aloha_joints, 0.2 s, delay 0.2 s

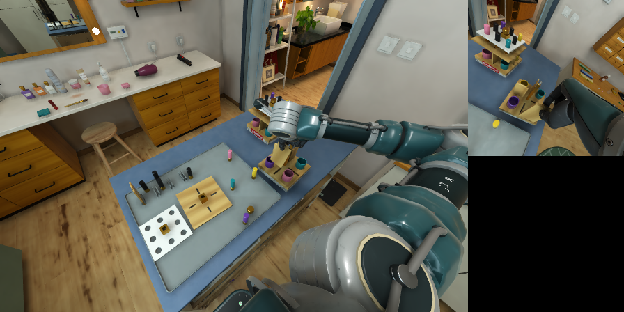R joints 104 101 -109 131 47 -100 120, 374 -475 265, 11 -3 -99, 0 -100 3, 0, tips 15 37 123, 17 52 125, 6 45 63, -10 42 56, -22 41 51. Torso joints 855. Base. Head -39 48. Camera 155 -56 714, 50 -42 -76, -63 -78 1
[1.807, 1.771, -1.901, 2.281, 0.819, -1.753, 2.088, 0.00, 0.015, 0.037, 0.123, 0.017, 0.052, 0.125, 0.006, 0.045, 0.063, -0.010, 0.042, 0.056, -0.022, 0.041, 0.051, 0.855, 0.000, 0.000, 0.000, -0.683, 0.837]

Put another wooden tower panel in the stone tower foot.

[1.806, 1.967, -1.906, 2.128, 0.728, -1.514, 1.845, 0.00, 0.018, 0.056, 0.116, 0.020, 0.034, 0.117, 0.006, 0.044, 0.064, -0.010, 0.042, 0.056, -0.021, 0.040, 0.052, 0.856, 0.000, 0.000, 0.000, -0.683, 0.837]
